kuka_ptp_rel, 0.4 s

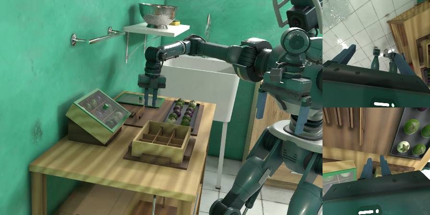R joints 109 85 -112 105 -89 86 -45, 383 -454 869, 0 1 -100, -90 43 0, 22. L joints 111 45 -92 92 -75 101 -131, 476 223 1030, 0 0 -100, 0 -100 0, 110. Torso joints 316. Base. Camera 1286 724 1318, -61 -74 -30, -79 61 9

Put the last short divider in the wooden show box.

R: PTP_REL {A1 -1.25, A2 5.10, A3 1.56, A4 -5.53, A5 -1.29, A6 0.87, A7 5.91}
